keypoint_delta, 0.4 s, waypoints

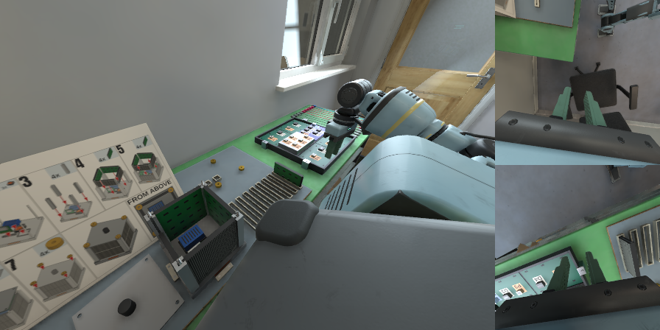R 310 341 505, 0 100 0, -82 0 -58, 31. L -395 193 -276, 0 100 0, 65 0 -76, 26. Base. Head -55 38. Camera 1277, 0 62 79, 100 0 0

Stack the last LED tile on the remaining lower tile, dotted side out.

R499500500502499500502500500 L500500500 B500503505
